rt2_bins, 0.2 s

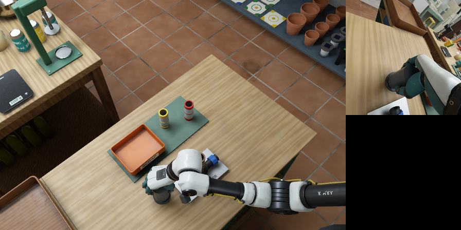R 583 -301 923, 0 0 -100, 100 7 0, 47, tips 15 16 124, 21 77 125, 4 78 126, -13 69 121, -27 72 110. Base. Camera 472 69 2012, 6 -53 -84, -100 -3 -5

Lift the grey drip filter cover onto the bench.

0 128 128 128 128 128 128 119 128 111 131 128 139 130 128 136 130 128 132 128 128 131 128 128 128 128
